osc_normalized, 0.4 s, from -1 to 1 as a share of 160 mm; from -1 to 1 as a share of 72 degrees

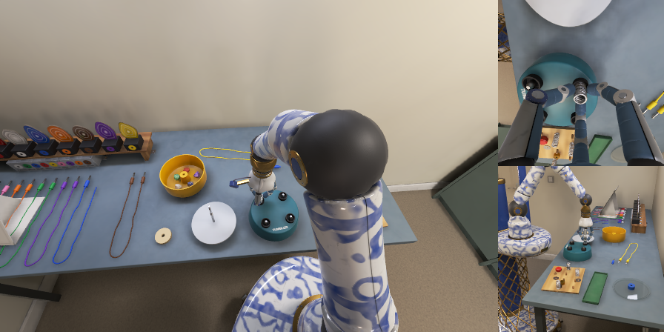R 377 259 100, 0 1 -100, 100 9 0, 22, tips 0 -19 147, 17 10 146, -17 9 147. Base. Head 19 52. Camera 11 175 753, 58 20 -79, 32 -95 0

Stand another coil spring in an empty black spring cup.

[0.000, 0.000, 0.000, 0.000, 0.000, 0.000, 0.54, 0.000, -0.016, 0.000, 0.010, 0.004, 0.000, -0.012, 0.008, 0.000, 0.000, 0.000, 0.000, 0.000, 0.000]
